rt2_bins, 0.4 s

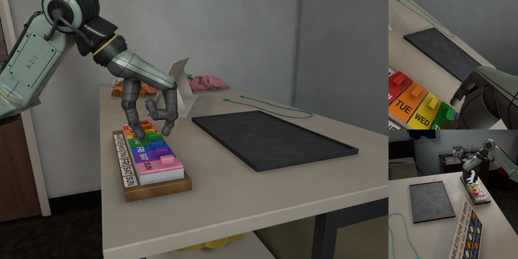R 482 -181 64, -1 1 -100, 99 11 0, 19, tips 19 29 149, 20 82 150, 8 52 90, -14 49 80. Base. Camera 448 -745 230, 20 94 -29, 98 -22 -3

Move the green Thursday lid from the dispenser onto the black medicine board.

0 128 128 125 128 128 128 228 128 133 128 128 125 128 128 128 128 128 128 128 128 128 128
